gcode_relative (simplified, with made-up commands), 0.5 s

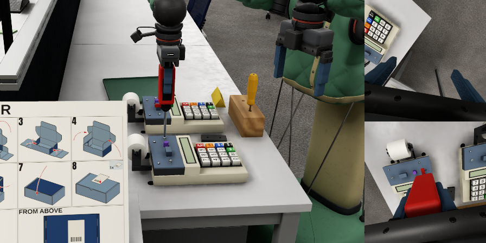R 813 90 226, 0 0 -100, -42 -91 0, 42. L 715 466 353, 0 0 -100, 0 100 0, 110. Base. Camera 1479 1145 711, -51 -74 -43, -84 55 5

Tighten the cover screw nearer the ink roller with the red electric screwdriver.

T1 G91 G1 X0.7 Y0.0 Z-0.9 A0.0 B0.0 C0.0 S31.7
